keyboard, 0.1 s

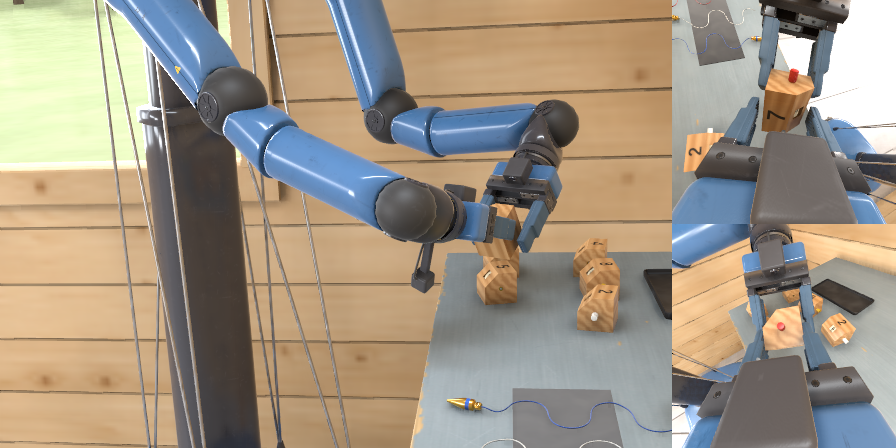R 192 401 1367, 56 35 75, 80 0 -60, 50. L 213 425 1394, -48 60 -64, -80 0 60, 68. Camera 557, -2 27 96, 100 6 0

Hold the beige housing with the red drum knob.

R> x10 L> f1
